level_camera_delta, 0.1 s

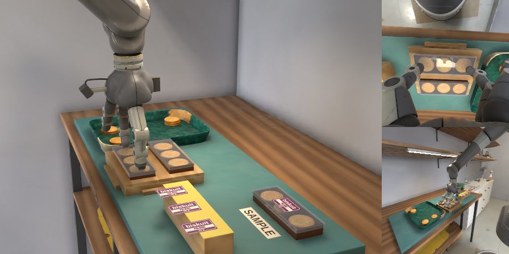R -126 385 982, 1 100 1, -36 0 93, 101, tips 0 -64 176, 30 125 157, 0 60 177, -30 125 157. Base. Camera 467, 0 33 95, 100 0 0

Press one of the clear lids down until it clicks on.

R500517499500500500498t500501501i500501500m500501501r500500500
